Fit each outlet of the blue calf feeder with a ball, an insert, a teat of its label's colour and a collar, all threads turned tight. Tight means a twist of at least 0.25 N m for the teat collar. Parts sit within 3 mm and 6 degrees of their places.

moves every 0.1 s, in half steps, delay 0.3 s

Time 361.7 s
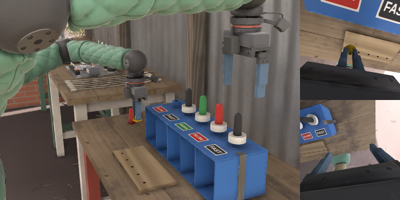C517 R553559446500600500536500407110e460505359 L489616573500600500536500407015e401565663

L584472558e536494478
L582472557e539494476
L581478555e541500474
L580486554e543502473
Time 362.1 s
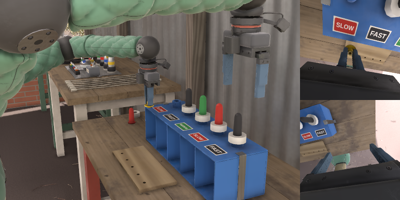C517 R553559446500600500536500407110e460505359 L504608584499600499536500407015e405563660

L566494547
L552498538
L530506524
L513512510
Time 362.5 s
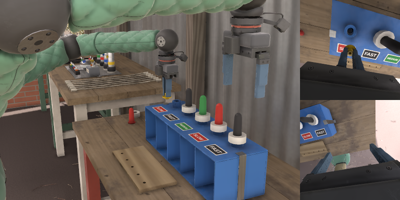C517 R553559446500600500536500407110e459505359 L521604595499600499536500407015e412562656

L503508503
hold
hold
L497504500
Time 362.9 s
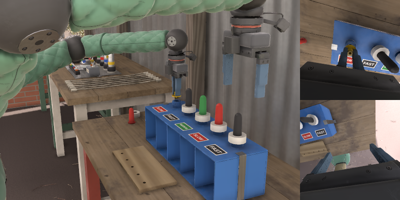C517 R553559446500600500536500407110e459505359 L527606599500600500536500407015e414563655

L497512500
L497516503
L497512503
L496510501
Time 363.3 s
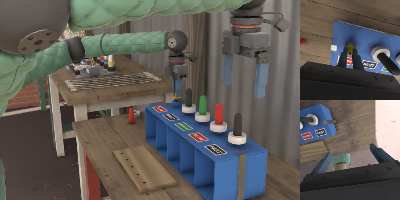C517 R553559446500600500536500407110e459505359 L528608599500600500536500407015e414564655

L497508500
hold
hold
hold
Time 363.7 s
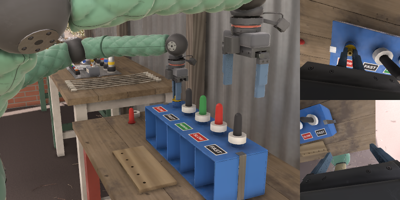C517 R553559446500600500536500407110e459505359 L527610599500600500537500407015e414566655

L497498500500500500516
hold
hold
L497496503
hold
